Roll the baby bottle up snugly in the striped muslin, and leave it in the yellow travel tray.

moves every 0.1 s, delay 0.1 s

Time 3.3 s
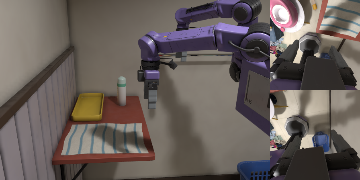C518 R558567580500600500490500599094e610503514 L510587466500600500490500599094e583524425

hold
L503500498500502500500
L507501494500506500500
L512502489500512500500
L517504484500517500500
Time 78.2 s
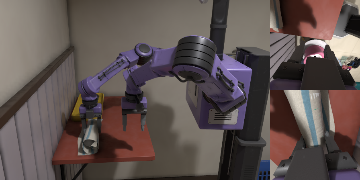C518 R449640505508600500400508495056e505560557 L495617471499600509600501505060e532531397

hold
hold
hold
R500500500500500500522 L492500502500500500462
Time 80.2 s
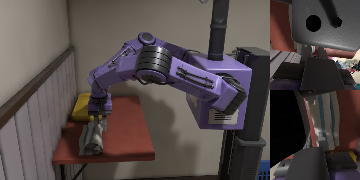C518 R458629512500600492400499495022e510544576 L460628489500600509600500505022e508541424

R501500500 L498503503
hold
hold
hold
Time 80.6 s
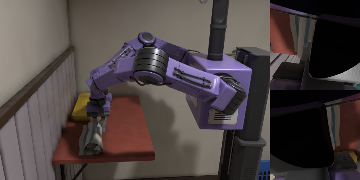C518 R458629512500600492400500495022e510544576 L459629490500600509600500506022e508542425

R499505500 L499501500
R499510500 L499503500
R499512500 L499503500500501501500
R498510501
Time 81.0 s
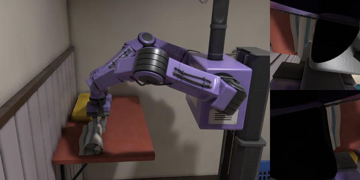C518 R458631512500600492400500495022e509546575 L458629490500600509600500506022e508542426

R490505500 L495500499e498505498
R482501499 L491499499
R474501498 L486500499
R472502499 L485502499
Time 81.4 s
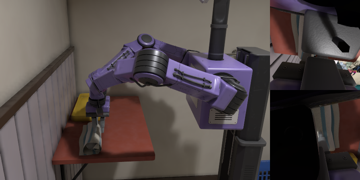C518 R453632512500600492400500495022e508549573 L456629490499600509600501505022e507544426

R472504499 L485505500
R474505499 L486509500
R475504499500500501500 L485509500
R476502499499500502500 L484507499
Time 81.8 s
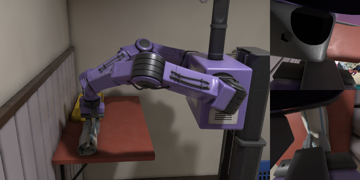C518 R443632512500600492400500495022e506555566 L451631490499600509600500505022e505547428

R477500499500500504500 L482504499
R476501499500500505500 L480503499
R476502499500500505500 L477503499
R475502499499500504500 L476504499
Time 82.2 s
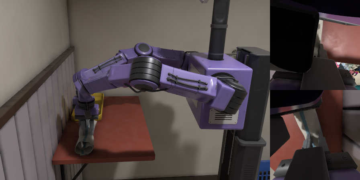C518 R435632511496600491400495495022e505559561 L444632489499600508600501505022e503551432

R476503499500500504500 L477505499
R478503499500500504500 L479505500
R485496499 L486504500
R492488499500500502500
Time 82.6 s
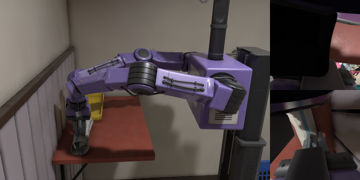C518 R427632511491599491401491495022e505565554 L436632489499600509600501505022e502555437

R497484500501500504500
R501487501502501506540e500480516
R507493501504501508540e503474523
R513498501505501509540
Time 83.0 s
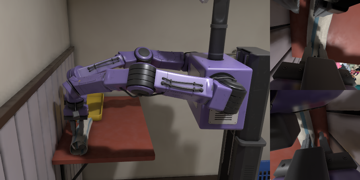C518 R427627511486599493401486495058e505558559 L435632489499600508600500505022e501555437

R517501501505501509523
R517502502504501508500
R512501501
hold
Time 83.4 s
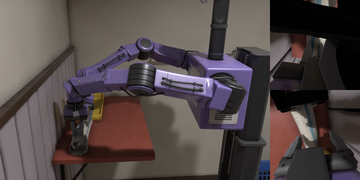C518 R433627512474597499403474495085e508548564 L435632489499600508600500505022e501555437

hold
hold
hold
hold
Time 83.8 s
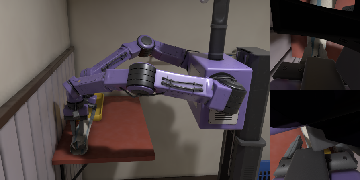C518 R433627512474597499403474495085e508548564 L435632489499600508600501505022e501555437

R499501500
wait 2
R501512502
R502522503500499500500
R502529503
R501528502
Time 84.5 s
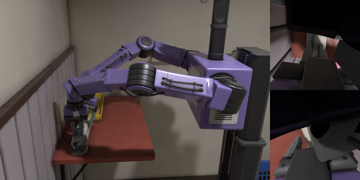C518 R434632512474597499404474495085e507550564 L435632489499600508600501505022e501555437

R500526501
R500523500
R499515499
hold
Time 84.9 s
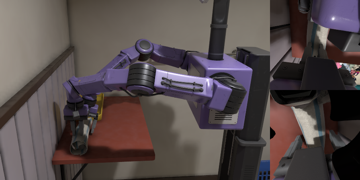C518 R434641513474597499404474495085e506554563 L435632489499600508600501505022e501555437

hold
R499500501500500500467
hold
hold
